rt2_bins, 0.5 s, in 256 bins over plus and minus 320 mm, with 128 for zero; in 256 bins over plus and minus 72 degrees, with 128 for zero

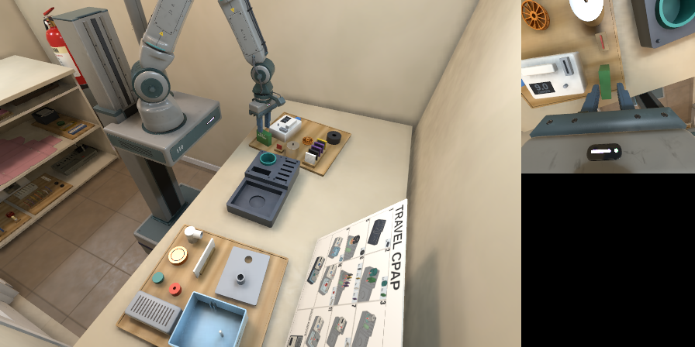R 384 189 93, 0 -1 -100, -28 -96 1, 32. Base. Camera 748 -572 679, -32 63 -71, 90 43 -2

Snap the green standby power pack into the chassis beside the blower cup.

0 128 129 128 128 128 128 181 128 128 128
